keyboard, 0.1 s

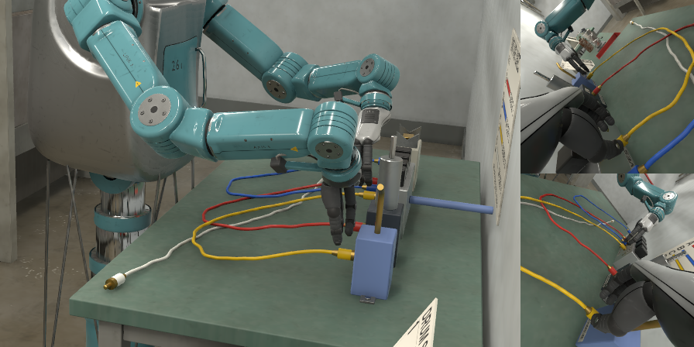R 161 474 1274, 12 99 0, 27 -3 96, 27, tips 15 26 124, 21 68 126, 5 67 125. L 241 474 1598, 9 99 -6, 25 4 97, 27, tips 16 -26 124, 21 -68 125, 4 -68 125. Base. Camera 567, 2 29 96, 100 -6 0

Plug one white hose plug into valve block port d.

R> a1 r11 s1 L> a1 r11 s1 x1
